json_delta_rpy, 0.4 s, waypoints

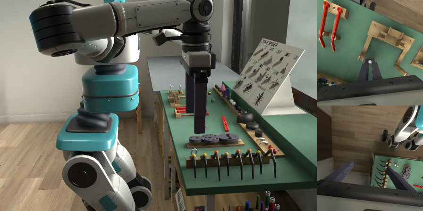R 281 -423 225, 0 0 -100, 0 100 0, 128. L 424 369 30, 0 0 -100, -52 86 0, 11. Base. Camera 161 -1146 497, 4 95 -31, 100 -5 -2

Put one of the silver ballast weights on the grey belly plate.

{"right": {"position": {"x": -0.2, "y": -0.1, "z": 0.0}}, "left": {"position": {"x": 0.6, "y": -1.9, "z": 64.9}, "grip": 0.00}}
